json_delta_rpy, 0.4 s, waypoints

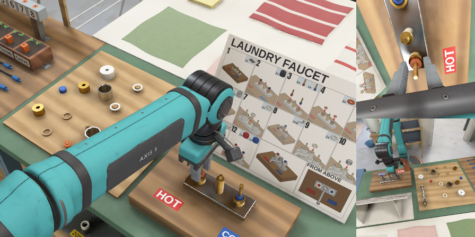R 541 -102 99, 0 0 -100, -99 13 0, 29. Camera 4 -327 873, 61 32 -72, 47 -88 0

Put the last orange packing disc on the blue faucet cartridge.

{"arm": {"position": {"x": -3.8, "y": 45.2, "z": 60.8}, "rotation": {"roll": 0.0, "pitch": 0.1, "yaw": -0.5}, "grip": 0.29}}
